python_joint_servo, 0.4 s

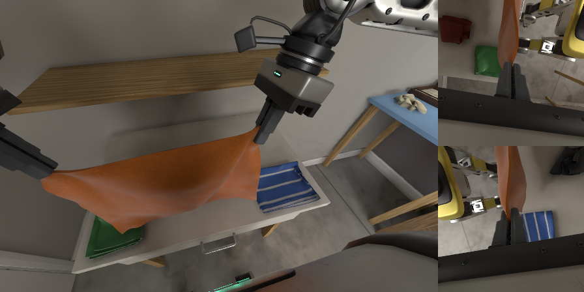R joints 115 60 -95 127 -55 81 -21, 299 -144 1137, -13 33 -93, 99 0 -14, 3. L joints 85 64 -57 124 120 -103 -22, 303 202 1152, -13 -29 -95, -99 0 14, 3. Torso joints 474. Base. Head -14 49. Camera 116 -19 1344, 64 -16 -75, -25 -97 0
right.servo_j([2.008, 1.049, -1.657, 2.223, -0.966, 1.408, -0.370])
right.gripper.move(0.003)
left.servo_j([1.483, 1.123, -0.994, 2.169, 2.096, -1.789, -0.377])
left.gripper.move(0.003)
torso.move(0.474)
base.move(0.000, 0.000, 0.000)
head.move(-0.248, 0.849)

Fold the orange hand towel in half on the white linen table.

right.servo_j([2.009, 1.014, -1.672, 2.233, -0.957, 1.456, -0.330])
right.gripper.move(0.000)
left.servo_j([1.454, 1.156, -0.992, 2.190, 2.132, -1.770, -0.381])
